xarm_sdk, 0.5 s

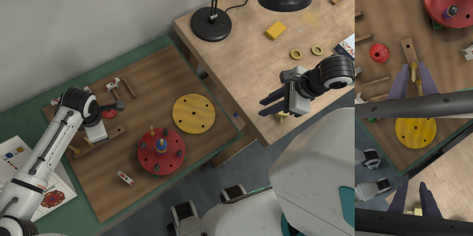R 368 -173 152, 13 23 -97, 87 -50 0, 28. L 457 345 72, 0 0 -100, -99 -10 0, 26. Base. Camera 177 234 871, 31 -17 -94, -31 -95 7
right.set_servo_cartesian([368.2, -172.9, 152.5, -179.9, -15.1, 60.0])
right.set_gripper_position(188)
left.set_servo_cartesian([456.6, 344.7, 72.5, 179.8, -0.1, -84.3])
left.set_gripper_position(171)
base.move(0.0, 0.0, 0.0)

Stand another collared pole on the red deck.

right.set_servo_cartesian([368.3, -172.8, 152.7, -179.9, -15.1, 60.0])
left.set_servo_cartesian([456.5, 345.0, 72.2, 179.9, -0.3, -84.2])
left.set_gripper_position(0)
